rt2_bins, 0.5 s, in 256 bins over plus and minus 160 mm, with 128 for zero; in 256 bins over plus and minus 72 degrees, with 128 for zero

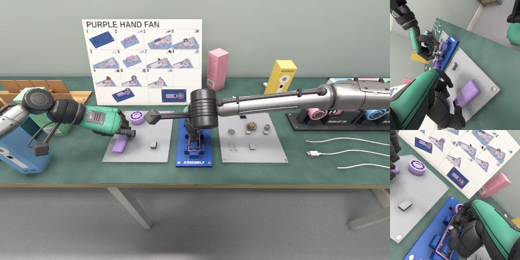R 501 11 44, 2 0 -100, 99 11 2, 6, tips 18 32 106, 18 63 107, 6 43 74, -10 40 65, -22 40 58. L 511 238 23, 39 -7 -92, 8 100 -4, 28, tips 16 -17 107, 16 -77 107, 6 -44 74, -10 -40 66, -21 -39 59. Base. Head 0 39. Camera 156 0 451, 66 0 -75, 0 -100 0

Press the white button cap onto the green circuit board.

0 127 127 127 128 121 121 244 128 129 128 128 127 128 129 128 129 128 129 128 129 128 130 128 128 128 128 128 128 180 128 128 128 128 128 128 128 128 128 128 128 128 128 128 128 128 128 128 128 128
